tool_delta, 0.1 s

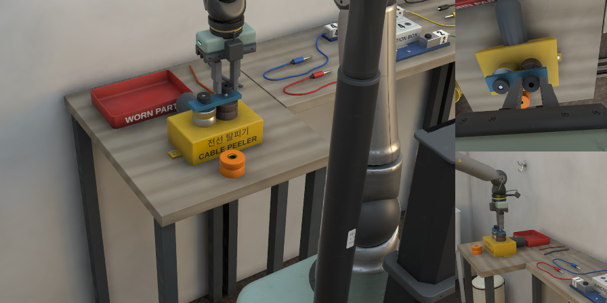R 3 780 1332, 0 100 0, 90 0 45, 27. Camera 911, 1 58 82, 100 -1 0

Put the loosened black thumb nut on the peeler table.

R500500496500500500473
